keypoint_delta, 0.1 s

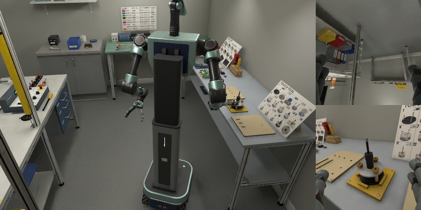R 583 964 1587, 73 20 66, 66 7 -75, 126, tips 0 -75 145, 12 74 146, -12 74 147. L -204 1083 1502, -31 65 -70, 91 0 -41, 126, tips 0 75 145, 12 -74 147, -12 -74 147. Base. Camera 1964, 0 54 84, 100 1 0

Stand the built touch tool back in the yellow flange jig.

done
